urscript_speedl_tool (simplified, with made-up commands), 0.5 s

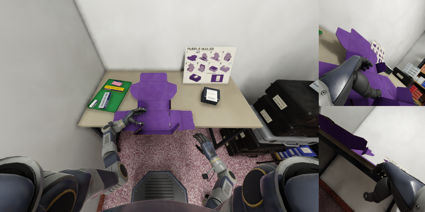R 248 715 253, -30 64 71, -24 -77 59, 63, tips 15 10 124, 21 87 126, 4 88 125, -12 88 122, -28 90 109. L -103 603 381, 99 10 -6, -8 27 -96, 76, tips 15 -1 124, 21 -92 126, 4 -92 125, -13 -92 122, -27 -91 109. Base. Head 0 52. Camera 1459, 0 79 61, 100 0 0

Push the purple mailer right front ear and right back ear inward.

right: speedl(in_tool([0.054, 0.032, -0.027, -0.04, 0.09, 0.06]), a=5)
right: rq_move(85)
right: set_thumb([0.000, 0.002, 0.000])
right: set_index([0.000, -0.008, 0.000])
right: set_middle([0.000, -0.004, 0.000])
right: set_ring([0.000, 0.000, 0.000])
right: set_little([0.000, 0.000, 0.000])
left: speedl(in_tool([0.000, 0.000, 0.000, 0.00, 0.00, 0.00]), a=5)
left: rq_move(52)
left: set_thumb([0.000, 0.000, 0.000])
left: set_index([0.000, 0.000, 0.000])
left: set_middle([0.000, 0.000, 0.000])
left: set_ring([0.002, -0.002, 0.000])
left: set_little([0.000, 0.000, 0.000])
set_base([0.000, 0.000, 0.000])
set_head([0.00, 0.00])
